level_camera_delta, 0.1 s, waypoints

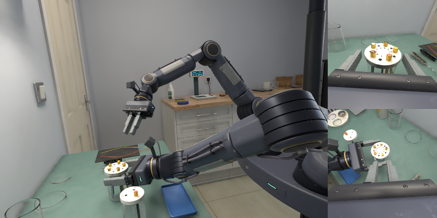R -138 199 658, -34 69 -64, -88 0 47, 20. L -178 309 569, -96 17 22, 22 0 97, 96. Camera 391, -1 19 98, 100 8 0

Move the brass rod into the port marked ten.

R499501499499499501500 L511495497500500499500
